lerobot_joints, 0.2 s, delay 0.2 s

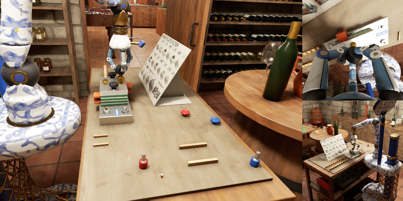R joints -10 4 7 113 0 62 160, 410 108 188, 0 1 -100, -80 -60 -1, 21, tips 0 -22 145, 14 5 145, -15 9 143. Torso joints 483. Base. Camera 324 -760 479, 22 86 -45, 97 -23 4
{"j1.pos": -9.9, "j2.pos": 4.1, "j3.pos": 7.3, "j4.pos": 113.3, "j5.pos": -0.1, "j6.pos": 62.3, "j7.pos": 160.3, "grip.pos": 15, "thumb_x.pos": 0.0, "thumb_y.pos": -22.4, "thumb_z.pos": 145.4, "index_x.pos": 14.3, "index_y.pos": 5.0, "index_z.pos": 145.4, "middle_x.pos": -15.4, "middle_y.pos": 8.9, "middle_z.pos": 142.9, "t1.pos": 483.0, "forward.pos": 0.0, "left.pos": 0.0, "turn_left.pos": 0.0}

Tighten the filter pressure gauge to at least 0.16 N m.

{"j1.pos": -9.5, "j2.pos": 4.1, "j3.pos": 7.2, "j4.pos": 113.1, "j5.pos": 0.0, "j6.pos": 63.3, "j7.pos": 155.9, "grip.pos": 16, "thumb_x.pos": 0.0, "thumb_y.pos": -24.7, "thumb_z.pos": 145.6, "index_x.pos": 15.7, "index_y.pos": 5.5, "index_z.pos": 145.5, "middle_x.pos": -16.5, "middle_y.pos": 8.8, "middle_z.pos": 143.0, "t1.pos": 483.0, "forward.pos": 0.0, "left.pos": -0.1, "turn_left.pos": 0.0}
